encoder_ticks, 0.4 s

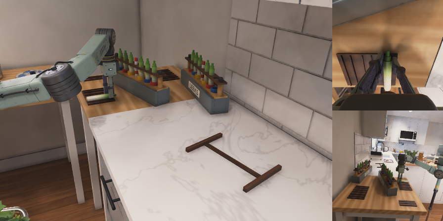R joints 45 104 -77 101 -74 100 -120, 707 67 33, 0 0 -100, -1 -100 0, 21. Torso joints 612. Base. Camera 447 -1090 512, 38 82 -44, 91 -42 1
2555,3229,1168,3197,1210,3181,679,21,612,0,0,2048

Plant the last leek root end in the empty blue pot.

2552,3243,1183,3182,1225,3196,675,19,612,0,0,2048
